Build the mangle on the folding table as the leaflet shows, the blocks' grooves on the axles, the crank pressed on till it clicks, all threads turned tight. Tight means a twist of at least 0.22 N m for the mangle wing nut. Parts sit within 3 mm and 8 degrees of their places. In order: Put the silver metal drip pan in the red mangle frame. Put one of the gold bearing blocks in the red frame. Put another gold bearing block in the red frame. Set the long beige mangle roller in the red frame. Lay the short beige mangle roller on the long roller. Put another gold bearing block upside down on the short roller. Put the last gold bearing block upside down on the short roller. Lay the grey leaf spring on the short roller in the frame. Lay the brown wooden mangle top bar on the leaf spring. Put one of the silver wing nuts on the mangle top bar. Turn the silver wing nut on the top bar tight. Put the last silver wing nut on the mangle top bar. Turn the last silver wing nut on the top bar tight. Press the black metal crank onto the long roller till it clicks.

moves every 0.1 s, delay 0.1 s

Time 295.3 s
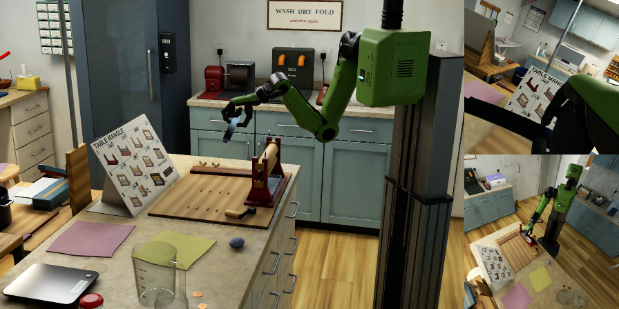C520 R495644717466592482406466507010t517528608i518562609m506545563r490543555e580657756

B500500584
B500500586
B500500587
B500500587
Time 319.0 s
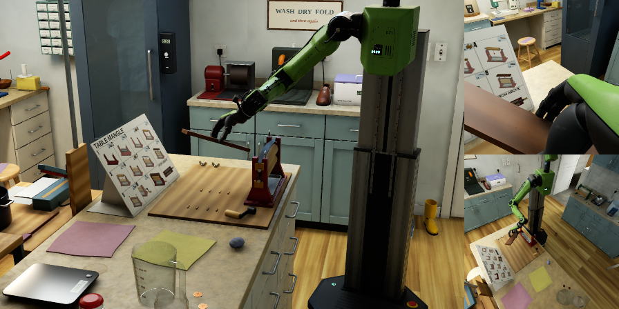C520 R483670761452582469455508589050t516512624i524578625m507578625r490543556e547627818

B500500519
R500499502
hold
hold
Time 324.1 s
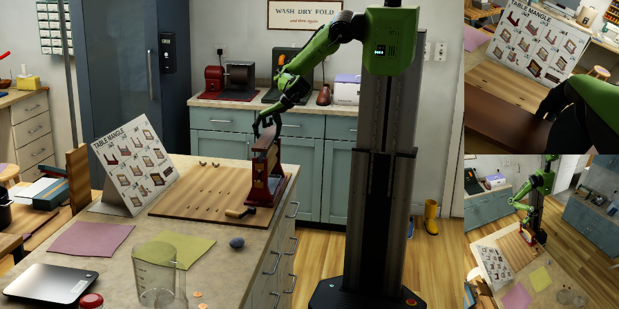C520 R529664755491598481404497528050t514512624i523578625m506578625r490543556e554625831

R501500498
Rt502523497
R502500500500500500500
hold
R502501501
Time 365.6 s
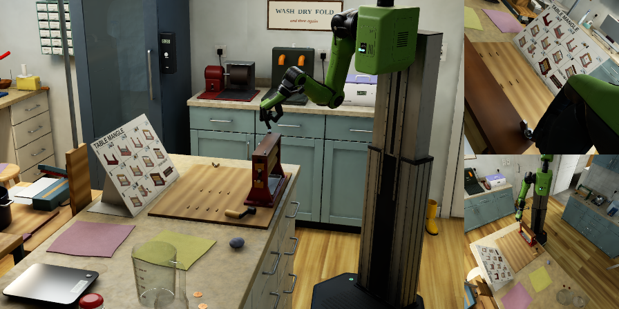C520 R534665789498600499402498478000t521544580i517551625m506543574r490540566e605648845

R509507500501497498500i502490496
R508507498501497498500i502487495
R507507499501498498500i503484494
Ri503484494
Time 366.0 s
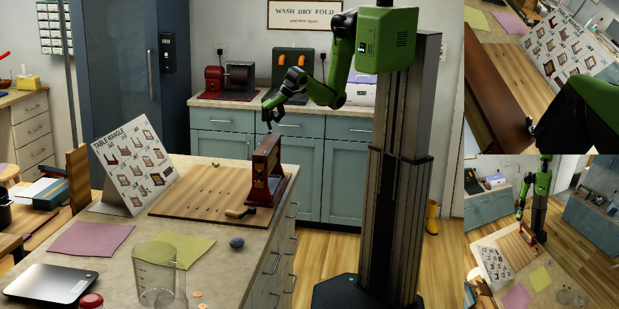C520 R536665789498600499403498475000t521544580i516554626m506543574r490540566e607648843

R507507498i503483493
Ri503481492
R505506498i504480492
R500500498501501498500i504479491
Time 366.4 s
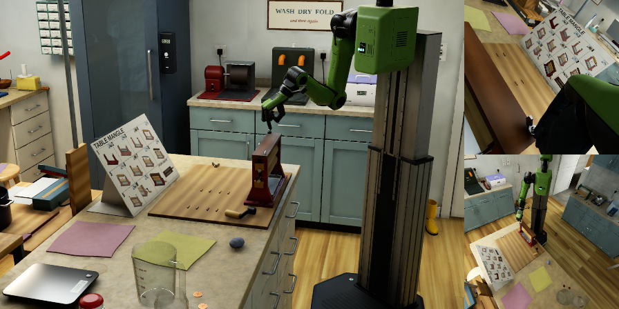C520 R535665789498600499403498474000t521544580i516552626m506543574r490540566e606649843

R496493498501503499500i504480492
R498487499i503485494
R500484500500502500500i500498499
R500489501i499506502
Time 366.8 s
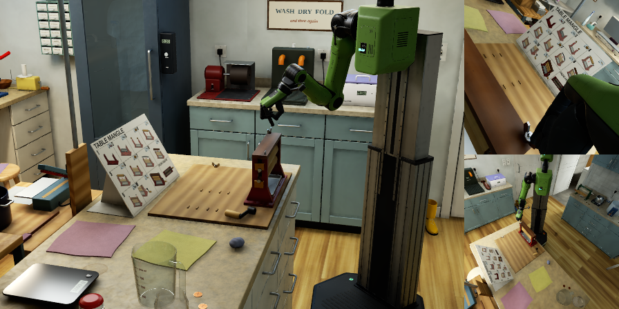C520 R534660788499600500403499478000t521543581i519540621m506543574r490540566e602649841

Ri499507503
Ri499505502
Ri499503501
R499500500i500502501
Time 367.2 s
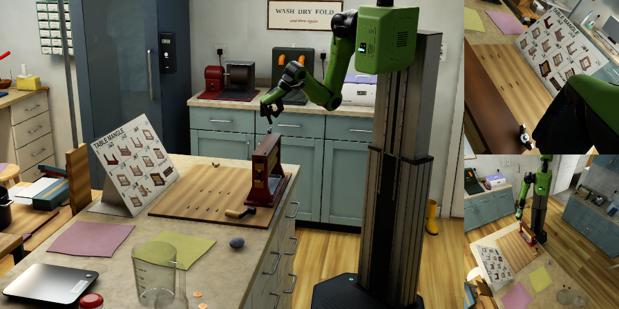C520 R534659788499600500402499478000t521544580i518545623m506543574r490540566e601649841

R493499500500501501500
R487498500499503502500
R487501502500504501500
R491504504501503499500
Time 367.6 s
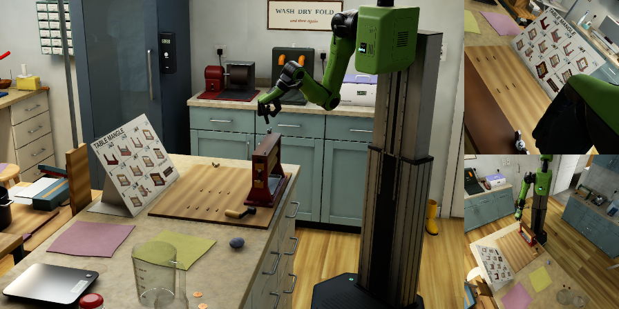C520 R530659789498600500402498481000t521544580i518548625m506543574r490540566e598648841

R496504503501502499500
R499501501
hold
hold
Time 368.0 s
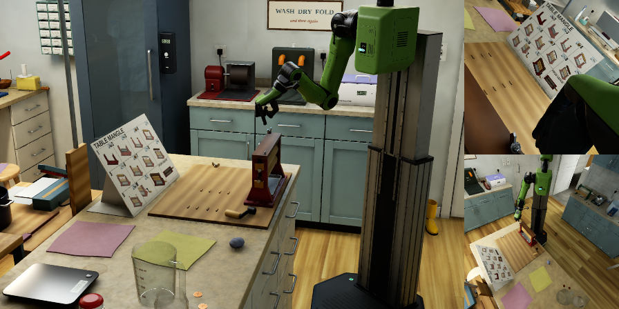C520 R529660789499600501401499483000t521544580i518548625m506543574r490540566e597648841

R500508500500499500500
R501515500500498499500
R502516501
R504513503
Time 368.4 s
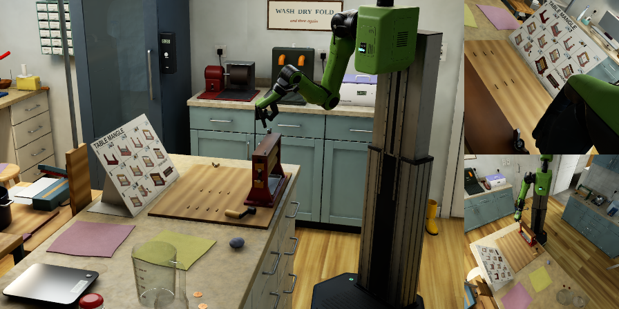C520 R529665789500600501402500481000t521544580i518548625m506543574r490540566e600648842

R507508506
R510503507
R510500504500499500500
R509500501500498500500
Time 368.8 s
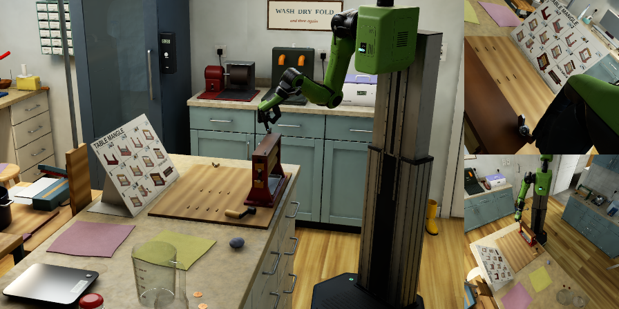C520 R533667792500600501402500481000t521544580i518548625m506543574r490540566e604647846

R508499498500498500500
R508500496500498500500
R508500495499497500500i500498499
R507500494499497500500i500497499
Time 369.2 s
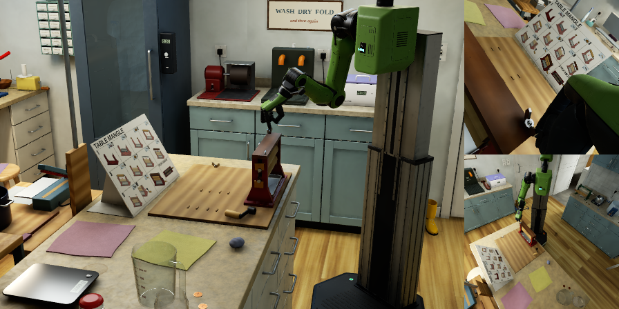C520 R536667791500600500403500477000t521544580i517551626m506543574r490540566e607648846

R506500492500497499500
R505500492500497499500i501493498
R503500493i501493498
Ri501494498
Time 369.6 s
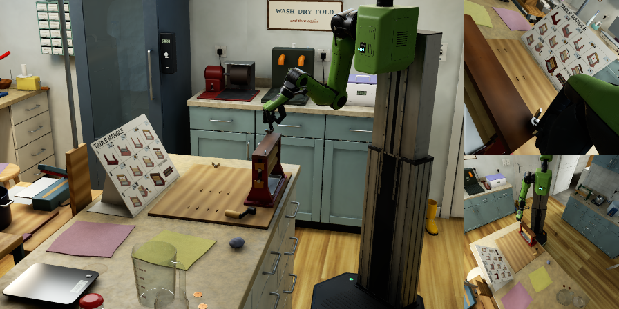C520 R537667790500600500403500474000t521544580i516552626m506543574r490540566e608648844

Ri501493498
Ri501492497
Ri501492497
R503500493500499500500i501491497
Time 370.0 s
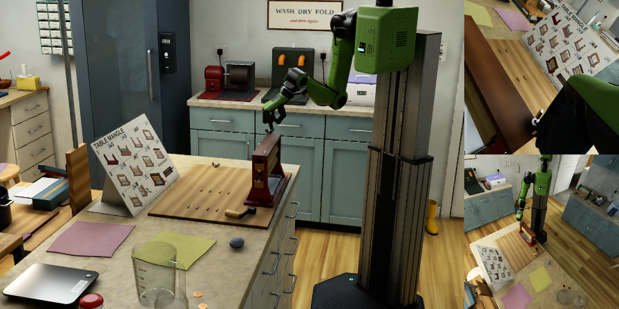C520 R537667790500600500403500474000t521544580i517551625m506543574r490540566e608648844

R503499492500498500500i501494498
R503499490500497500500i501493498
R503499489i502490496
Ri502490496
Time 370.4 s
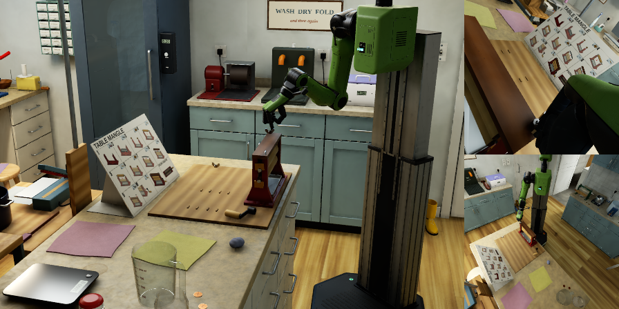C520 R537667789501600500404501471000t521544580i517550625m506543574r490540566e608649842

R503499490500499501500i502490496
Ri502490496
hold
hold
